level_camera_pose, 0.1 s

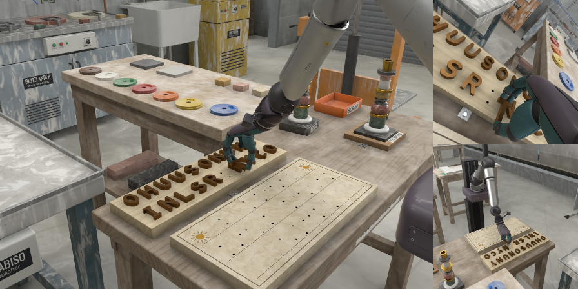R 68 529 1015, 0 100 0, -74 0 67, 41, tips 15 18 124, 24 73 125, 6 74 125, -9 40 58, -21 40 53. Base. Camera 601, 0 43 90, 100 -1 0
R517632504500600500426500567041t500500500i500500500m500500500r500500500l500500500 B500500500

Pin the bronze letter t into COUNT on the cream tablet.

R531632503500600500426500567026t501512498i499494499m500495499r500500499l500501499
